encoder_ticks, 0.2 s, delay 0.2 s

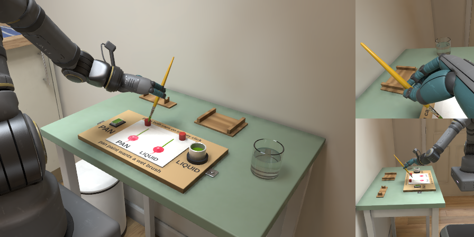R joints -71 30 -40 117 112 -48 21, 515 105 913, 84 0 -54, 0 -100 0, 4, tips 13 34 105, 17 50 106, 4 51 105. Torso joints 480. Base. Camera -77 -404 1248, 71 53 -47, 60 -80 1
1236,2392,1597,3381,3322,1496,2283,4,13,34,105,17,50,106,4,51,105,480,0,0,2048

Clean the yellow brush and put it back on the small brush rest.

1234,2376,1591,3385,3318,1491,2273,0,14,49,99,17,42,103,4,45,103,480,0,0,2048
